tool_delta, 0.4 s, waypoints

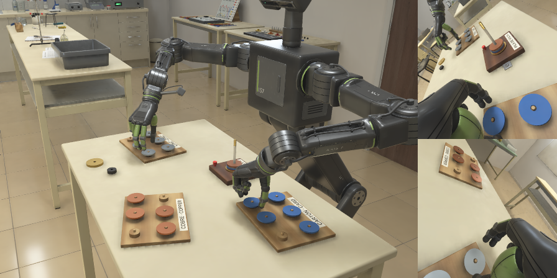R -206 547 1254, -2 100 -3, -38 -3 -92, 55, tips 15 12 125, 24 82 126, 6 82 125, -10 40 66, -22 39 60. L 119 569 938, -2 100 2, 61 3 -79, 55, tips 15 -12 124, 24 -82 126, 6 -81 125, -10 -40 66, -21 -39 60. Base. Camera 605, 0 39 92, 100 0 0

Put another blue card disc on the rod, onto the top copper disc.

R500500500500500500501t499499500i500500500r500500500l500500500 L500500508500500500487t500494500i500507500m500506500r500500500l501500499 B500500500
